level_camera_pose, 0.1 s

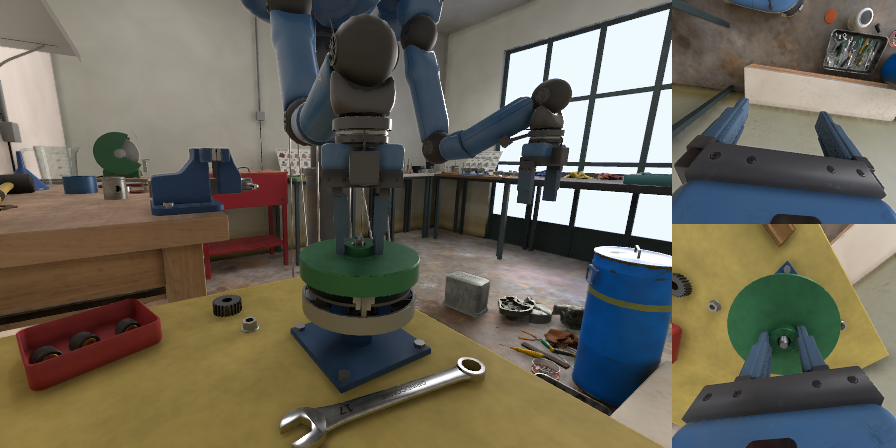R 30 105 385, 0 100 0, 100 0 1, 37. L 477 86 732, 0 100 0, 88 0 48, 94. Base. Camera 248, 0 20 98, 100 -1 0
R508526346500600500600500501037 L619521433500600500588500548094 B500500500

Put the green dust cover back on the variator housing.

R508531346500600500600500501027
